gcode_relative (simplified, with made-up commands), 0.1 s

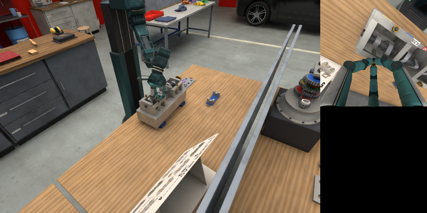R 501 -387 198, 0 0 -100, 2 100 0, 8, tips 0 -11 152, 10 6 152, -12 7 152. Base. Camera 980 -1013 799, -46 61 -65, 83 56 -6

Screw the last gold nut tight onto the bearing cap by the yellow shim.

G91 G1 X-0.2 Y-0.5 Z-2.1 A0.0 B0.0 C0.0 S0.0
